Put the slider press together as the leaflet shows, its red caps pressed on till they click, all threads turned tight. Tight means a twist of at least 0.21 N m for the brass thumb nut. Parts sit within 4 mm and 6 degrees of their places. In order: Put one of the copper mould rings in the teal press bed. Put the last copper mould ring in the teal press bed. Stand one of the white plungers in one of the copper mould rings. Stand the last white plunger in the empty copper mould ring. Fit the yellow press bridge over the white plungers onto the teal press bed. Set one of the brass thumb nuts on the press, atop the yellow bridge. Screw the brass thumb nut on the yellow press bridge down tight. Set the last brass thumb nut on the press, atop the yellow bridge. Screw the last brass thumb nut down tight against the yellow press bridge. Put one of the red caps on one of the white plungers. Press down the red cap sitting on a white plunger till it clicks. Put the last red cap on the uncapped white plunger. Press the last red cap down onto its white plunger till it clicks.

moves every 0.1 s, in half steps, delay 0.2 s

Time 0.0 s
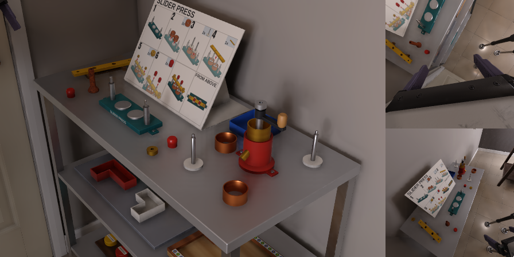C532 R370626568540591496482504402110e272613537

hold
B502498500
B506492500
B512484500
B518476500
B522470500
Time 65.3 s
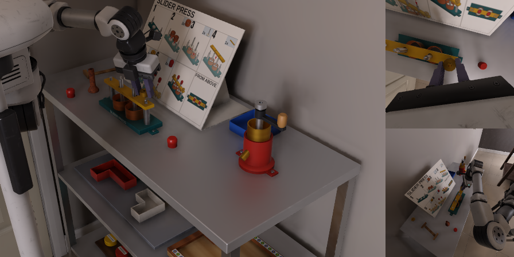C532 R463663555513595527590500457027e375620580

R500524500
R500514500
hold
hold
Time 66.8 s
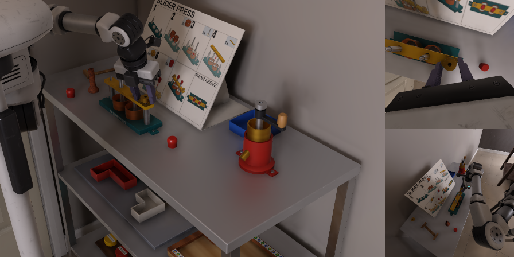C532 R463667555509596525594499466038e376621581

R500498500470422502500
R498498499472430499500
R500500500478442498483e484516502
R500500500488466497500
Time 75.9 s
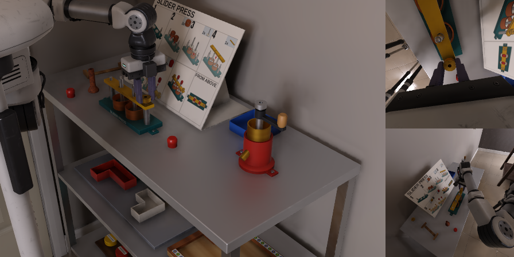C532 R463668555500600500592500539027e375614579

R498500499501614498500
R498500499499614497500
R498500499499614497500e499510502
R498500499499614497500
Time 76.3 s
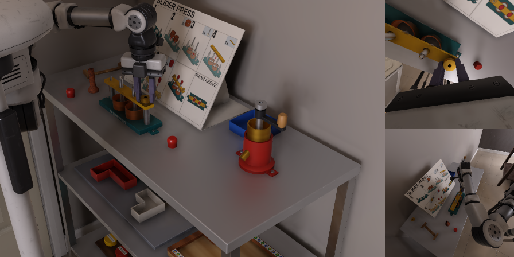C532 R463668555500600500592500460027e377624582

R498500499499614497500e494500498
R498500499498614499500e498500499
R498500499498614499500e497504501
R498500499498616499500e496498500
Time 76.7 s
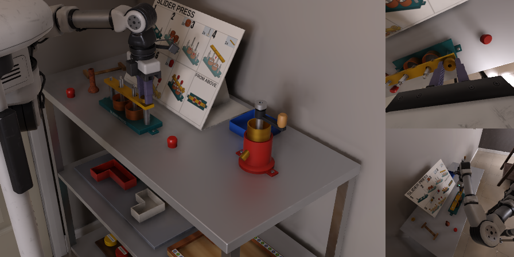C532 R463668555500600501533501406027e377623582

R498500499498616499500
R498500499498614499500e497504501
R497500501498612499500e496502500
R497500501498612499500e496502500
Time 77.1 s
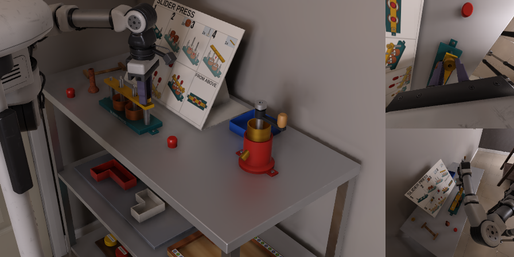C532 R463668555500600501452500412027e377624582

R497500501498614499500e497496498
R498500499498614499500
R498500499498612499500e498498499
R498500499498612499500e500502500
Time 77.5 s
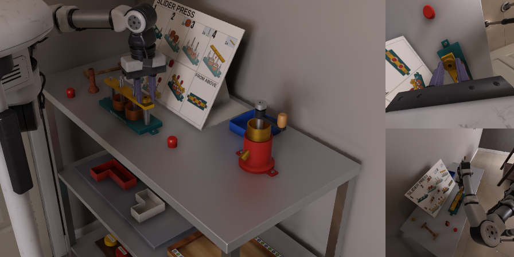C532 R463668555500600500403500476027e377624582

R497500501499612497500e495494497
R499500502499614497500e494498498
R500500500499614497500e500504500
R500500500499612497500e498500499
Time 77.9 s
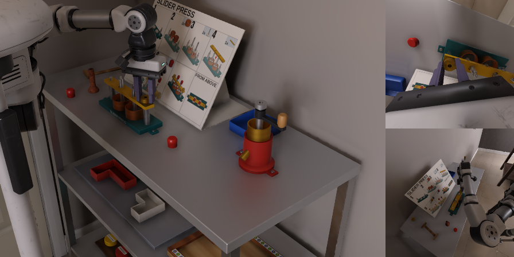C532 R463668555500600500416500555027e377623581

R500500500499608497500
R500500500499592497500
R500500500498570499500
R500500500498538499500
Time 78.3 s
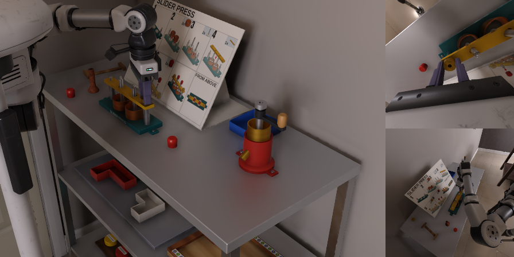C532 R463668555500600500481499598027e378626582

hold
R500500500498502499500
hold
hold
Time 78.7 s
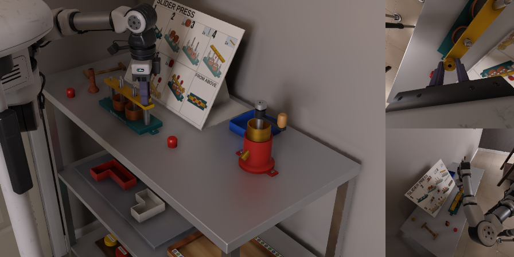C532 R463668555500600500505500600027e378628582

R500500500498500499511
hold
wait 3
R500500500500500500500
R500500500500494500500
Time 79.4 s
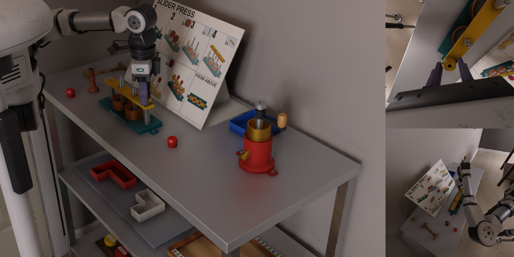C532 R463668555500600500506500600038e378628582

R500500500500466500500e493480496
R500500500500432500500
R498500499500408500500
R500500500499394502500
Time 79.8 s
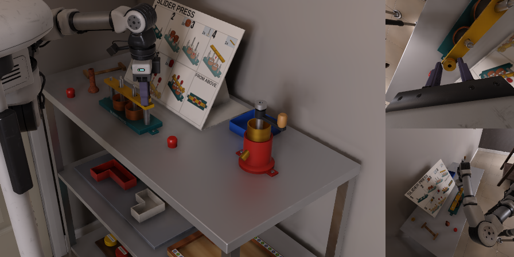C532 R463668555500600500489500599038e377624582

R500500500499388502500
R500500500499388502500
R500500500499388502500
R500500500500388500500
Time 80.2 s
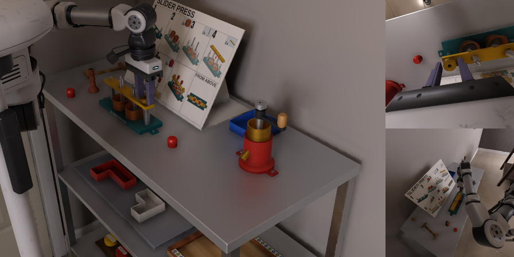C532 R463668555500600500422500563038e375616579

R500500500500388500500e498482492
R501500498499388502500e498490496
R500500500499388502500e502504501
R500498500501388503500e498494499
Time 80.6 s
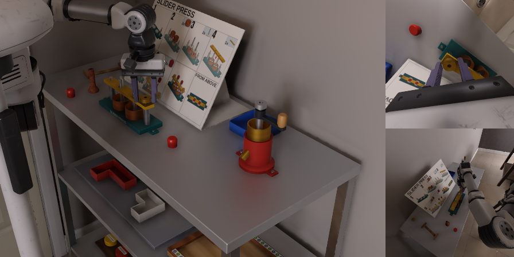C532 R463668555500600500401500486038e374610577

R500498500500388500500e499506502
R500500500500388500500e498498499
R500502500499388502500e501506503
R500500500501388503500e501494498
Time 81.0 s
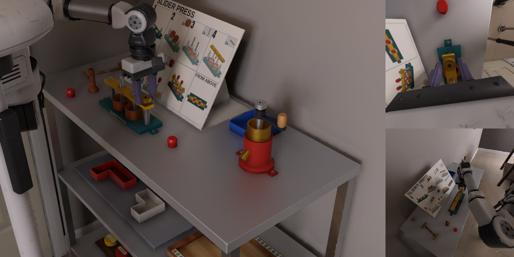C532 R463668555500600500443500417038e374611577

R500500500502388501500e502506501
R500500500500388500500e498500499
R500500500500388500500e501506503
R500500500499388502500e501494498
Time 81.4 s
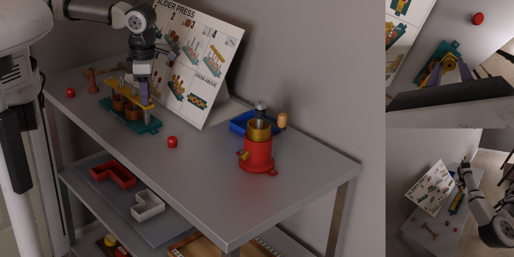C532 R463668555500600500522500403038e374611577

R500500500499388502500e502504501
R500500500499386502500e499496497
R500500500500388500500e502504501
R500500500502388501500e501494498
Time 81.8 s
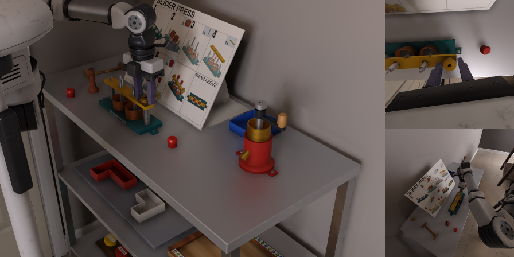C532 R463668555500600500587500450038e374611577

R500500500501388503500e503504502
R500500500499390502500e501498498
R500500500500408500500
R500500500500432500483
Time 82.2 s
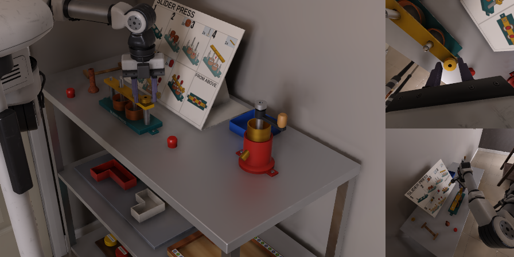C532 R463668555500600500595500530038e374611577

R500500500500462500500
hold
hold
hold
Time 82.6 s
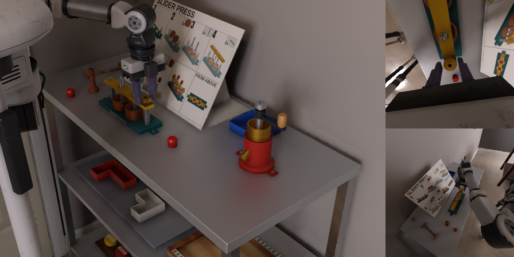C532 R463668555500600500575499567037e374607575

hold
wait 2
R498500499500534500490
R498500499500570500500
R498500499500596500500e507546519
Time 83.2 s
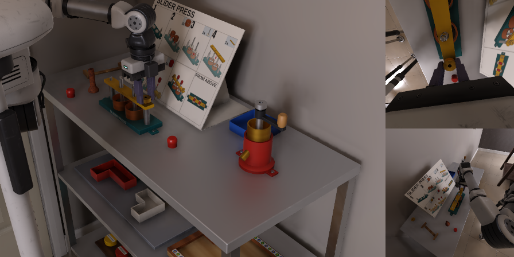C532 R463668555500600500576499565027e374608576

R498500499500608500500
R500500500500612500500
R500500500499614497500
R500500500499614497500
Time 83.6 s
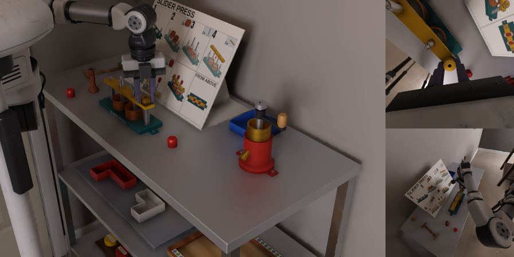C532 R463668555500600500600500500027e376617580

R498500499499612497500
R498500499499612497500e501516503
R498500499499612497500
R498500499499612497500e496502500
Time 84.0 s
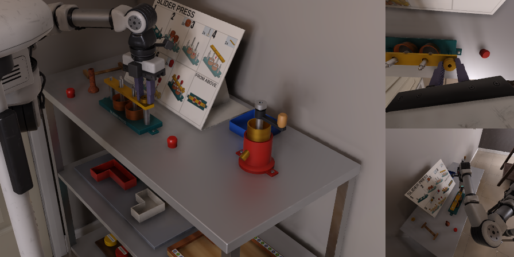C532 R463668555500600500567500426027e377623581

R500500500498612499500e496496500
R498500499498612499500
R498500499499614497500e498502499
R498500499498614499500e496498500
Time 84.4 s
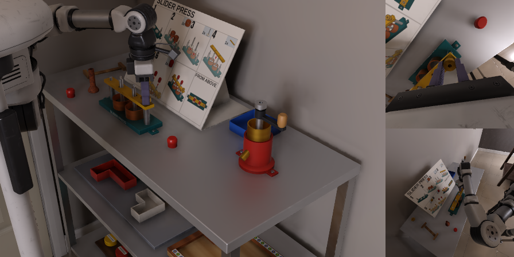C532 R463668555500600500492500400027e377625582

R498500499498612499500e498498499
R498500499498612499500e498498499
R498500499498612499500e500502500
R498500499498612499500e498498499
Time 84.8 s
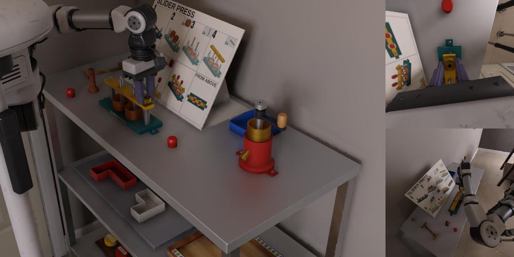C532 R463668555500600500421500439027e377624582

R498500499498612499500
R498500499499612497500e497496498
R498500499499612497500e497496498
R498500499499612497500e497508501
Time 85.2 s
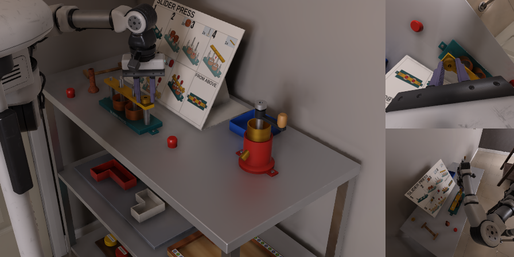C532 R463668555499600500401499517027e377624582

R498500499498614499500e497504501
R498500499498614499500
R500498500499608497500e504524505
R500498500498592499500
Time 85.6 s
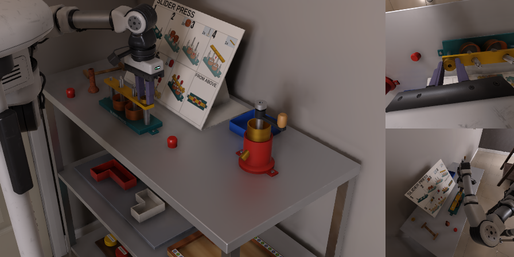C532 R463668555499600501446499584027e378625582

R498498499498570499500
R498498499498538499500
hold
R500498500498502499500
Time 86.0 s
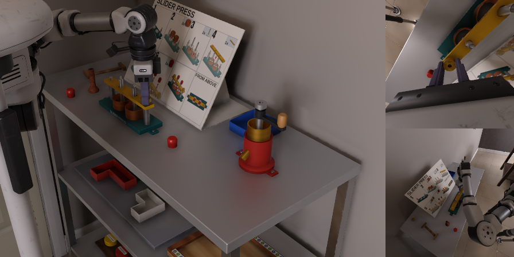C532 R463668555499600501503499600027e379629583

hold
hold
R498498499498498499511
hold
hold
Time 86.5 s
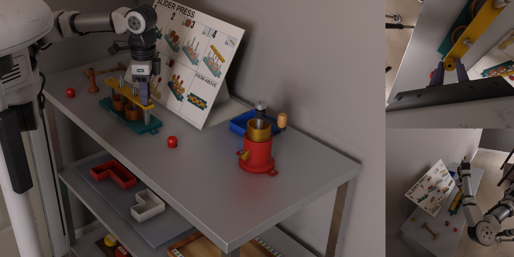C532 R463668555499600501506499600027e379630583

hold
hold
R500500500
R502502501500494500500
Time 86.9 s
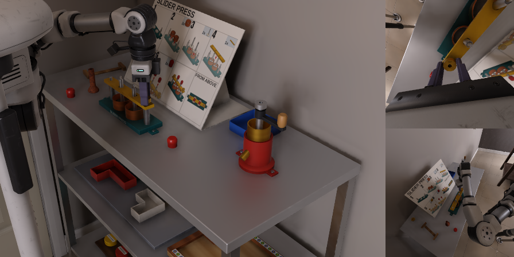C532 R463668555500600500505500600038e378630583

R500502500500466500500
R500500500500432500500
R500498500499408502500
R500500500499394502500
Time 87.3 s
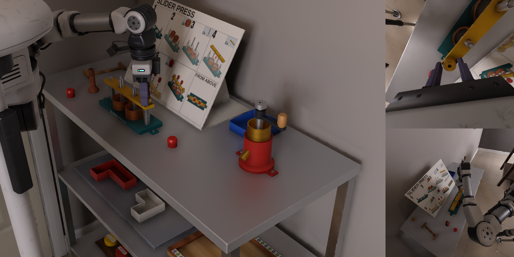C532 R463668555500600500488500599038e378628582

R500500500499388502500
R500500500500386500500
R500500500500386500500
R500500500499386502500
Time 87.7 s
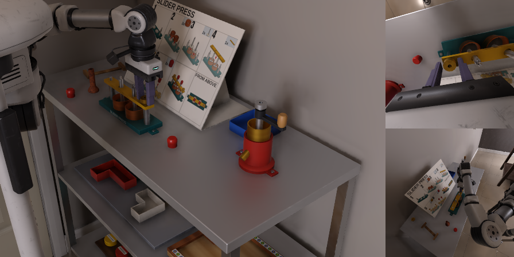C532 R463668555500600500422500562038e376619580

R500500500499388502500
R500500500499388502500e496468488
R500500500499386502500e497484493
R501500498500386500500e500502500
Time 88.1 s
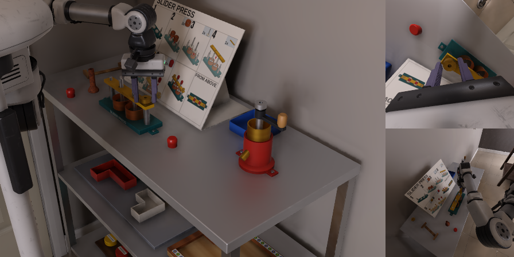C532 R463668555500600500401500484038e374611577

R500500500502388501500e500500500
R500500500501388503500e499502502
R500500500499386502500e498498499
R500500500500386500500e497502501
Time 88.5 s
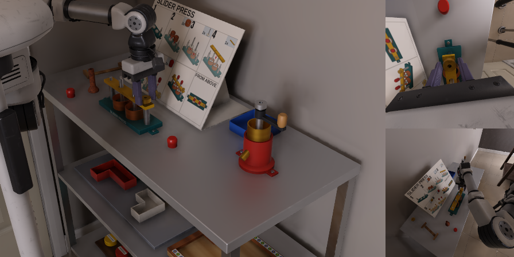C532 R463668555500600500445500416038e375611577

R500498500500386500500e498498499
R500500500499388502500e500502500
R500500500499388502500e501498498
R500500500501386503500e502502501
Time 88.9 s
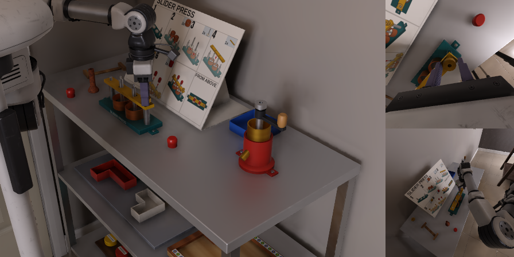C532 R463668555500600500526500403038e374611577

R500500500502386501500e500498500
R500500500500390500500e500502500
R500500500499408502500e501506503
R500500500499430502483
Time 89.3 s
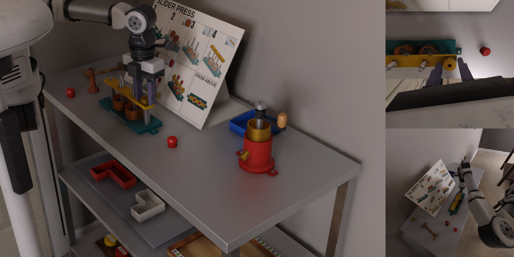C532 R463668555500600500589500454038e374610577

R500500500500462500500
hold
R500500500500498500500
hold
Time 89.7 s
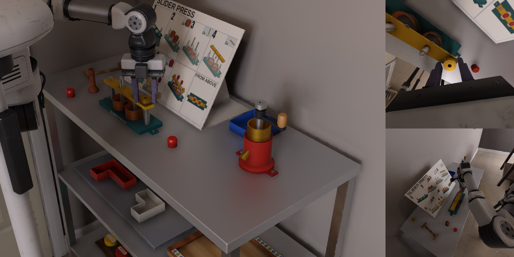C532 R463668555500600500600500494038e374610577

hold
hold
hold
R500500500500536500490
R500500500500572500500
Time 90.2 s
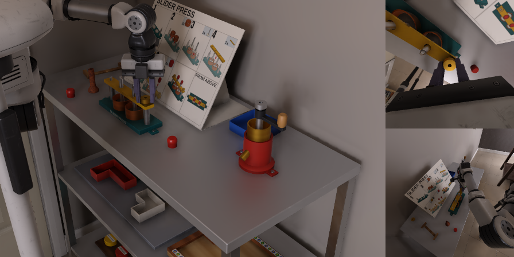C532 R463668555500600500600500495027e374610577

R500500500501596498500e506544516
R500500500501606498500
R500500500501612498500
R500500500499614497500
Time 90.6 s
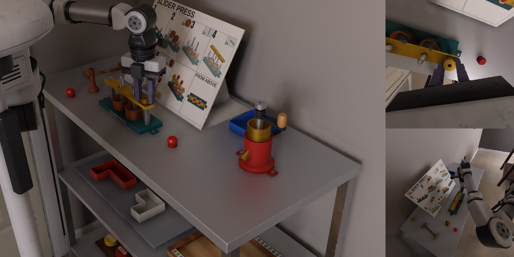C532 R463668555500600500583500444027e376617580

R500500500499614497500
R500500500499612497500e498514503
R500500500499612497500
R500500500499614497500e496502500
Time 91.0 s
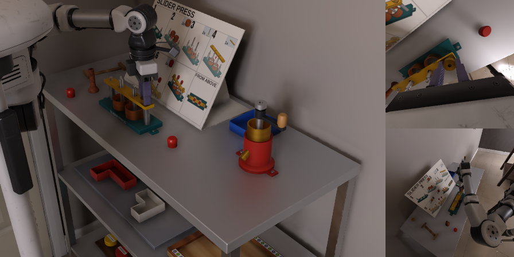C532 R463668555499600500514500401027e377624582

R500500500499614497500e497496498
R501500498499614497500e496500500
R501500498498614499500e496496500
R501500498498614499500
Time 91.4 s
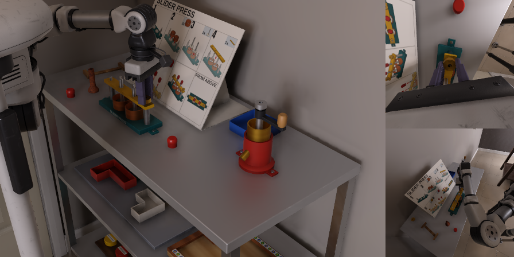C532 R463668555500600501437500423027e377624582

R499500497498612499500e499506502
R498500499498612499500e497504501
R498500499498614499500e497504501
R499500497498614499500e496498500
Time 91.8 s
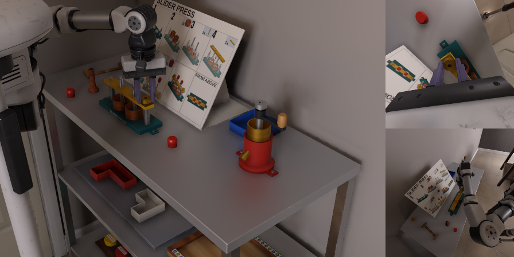C532 R463668555500600501400500495027e377624582

R499500497498614499500e499506502
R498500499498614499500e494496498
R498500499498614499500e496500500
R498500499498610499500
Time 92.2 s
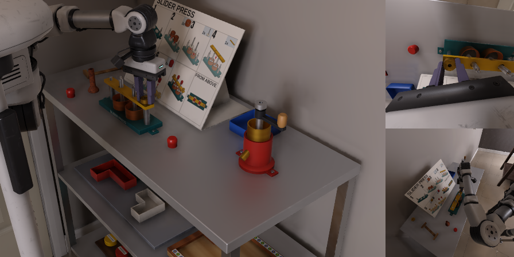C532 R463668555499600501429499571027e377624582

R498500499498592499500
R498500499498570499500
R498500499498538499500
R498500499498514499500
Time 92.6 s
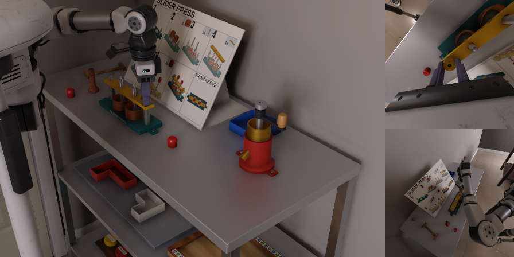C532 R463668555499600501494499600027e378628583

hold
hold
R498500499497498501511
hold
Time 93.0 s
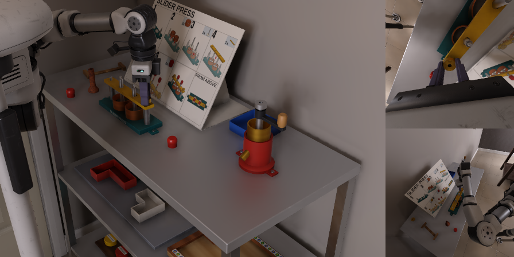C532 R463668555500600501506499600027e379629583

hold
hold
hold
hold
R500500500500494500500
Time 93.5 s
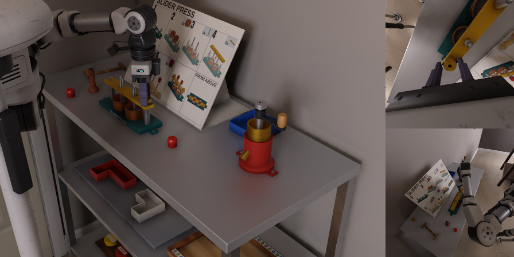C532 R463668555500600500505500600038e378629583

R500500500500466500500
R500500500500432500500
R500500500500406500500
R500500500499394502500
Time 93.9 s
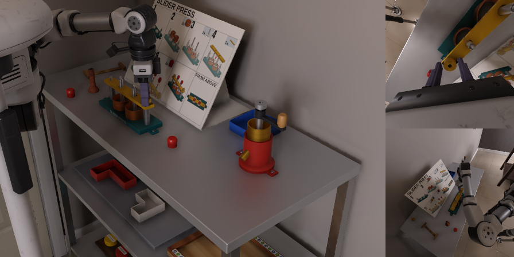C532 R463668555500600500480500598038e378627582

R500500500499388502500
R500500500499386502500
R500500500499386502500
R500500500500388500500e490450482
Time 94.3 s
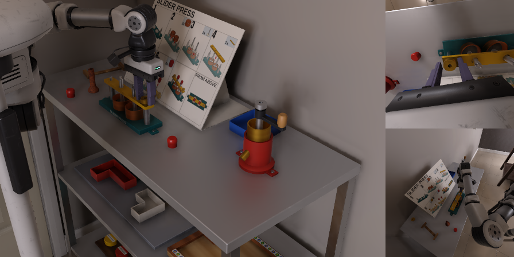C532 R463668555500600500416500554038e376619580

R500498500502388501500e494456484
R500498500499386502500e499486494
R501500498499386502500e500498500
R500502500500388500500e499506502
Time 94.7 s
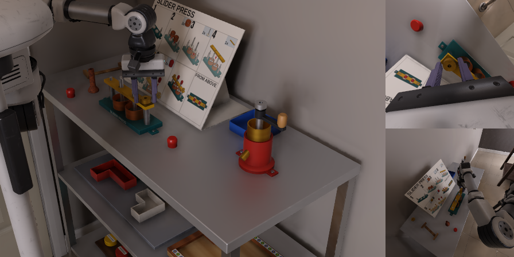C532 R463668555500600500403500474038e375611578

R500500500500388500500
R500500500499386502500e500500500
R500500500501386503500e503496499
R500500500500386500500e502506501
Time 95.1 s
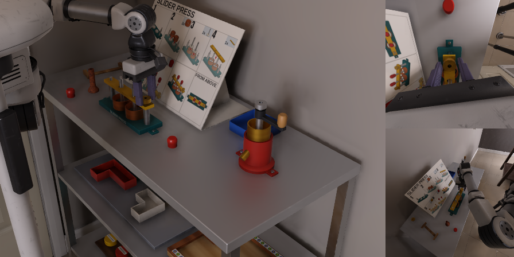C532 R463668555500600500454500411038e374610577

R500500500500386500500e497496498
R500500500499388502500e502504501
R500500500501388503500e501494498
R500500500501386503500e501504503
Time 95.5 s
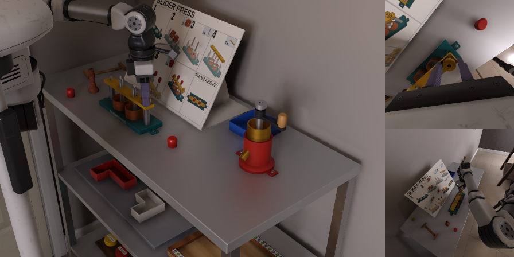C532 R463668555500600500535500406038e374611577

R500500500500386500500e498496499
R500500500500390500500e501508503
R500500500499408502500e502504501
R500500500499432502462
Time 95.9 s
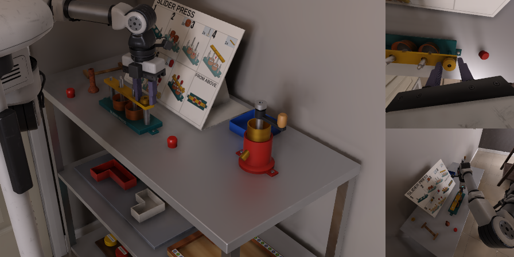C532 R463668555500600500593500463038e374611577

R500500500500462500500
hold
R500500500500498500500
hold
